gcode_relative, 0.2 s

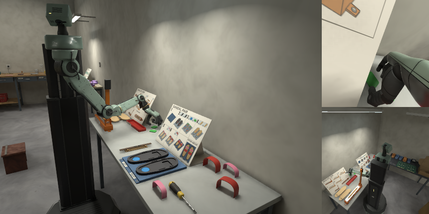R -42 660 23, 0 0 -100, 65 76 0, 36, tips 20 18 135, 20 94 137, 8 52 89, -13 49 79. Base. Camera 1456 -144 644, -84 48 -26, 50 87 1

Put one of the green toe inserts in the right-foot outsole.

G91 G1 X-0.4 Y-0.7 Z-14.9 A0.0 B0.3 C0.2 S35.8
